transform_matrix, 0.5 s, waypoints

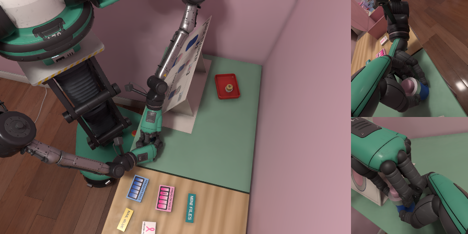R 373 104 20, -61 51 -60, 64 77 0, 32, tips 16 23 124, 24 70 126, 6 69 125, -10 43 56, -22 41 51. L 365 108 56, -1 -1 -100, -63 78 0, 36, tips 17 -20 124, 24 -70 125, 6 -72 125, -10 -43 56, -22 -42 51. Base. Camera 724 -54 939, -35 29 -89, 62 79 2
right matrix: -0.460 0.642 -0.613 0.373 0.388 0.767 0.512 0.104 0.799 -0.002 -0.602 0.020; gripper: 0.032; thumb: 0.016 0.023 0.124; index: 0.024 0.070 0.126; middle: 0.006 0.069 0.125; ring: -0.010 0.043 0.056; little: -0.022 0.041 0.051
left matrix: -0.776 -0.630 -0.014 0.365 -0.630 0.776 -0.010 0.108 0.017 0.001 -1.000 0.056; gripper: 0.036; thumb: 0.017 -0.020 0.124; index: 0.024 -0.070 0.125; middle: 0.006 -0.072 0.125; ring: -0.010 -0.043 0.056; little: -0.022 -0.042 0.051
base: 0.000 0.000 0.000

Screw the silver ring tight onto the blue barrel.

right matrix: -0.463 0.635 -0.618 0.374 0.382 0.773 0.507 0.101 0.800 -0.001 -0.601 0.024; gripper: 0.044; thumb: 0.017 0.015 0.124; index: 0.024 0.078 0.126; middle: 0.006 0.077 0.125; ring: -0.010 0.042 0.058; little: -0.021 0.040 0.052
left matrix: -0.731 -0.683 -0.014 0.367 -0.683 0.731 -0.011 0.108 0.018 0.001 -1.000 0.085; gripper: 0.042; thumb: 0.018 -0.016 0.124; index: 0.023 -0.075 0.125; middle: 0.006 -0.077 0.125; ring: -0.010 -0.043 0.055; little: -0.022 -0.041 0.051
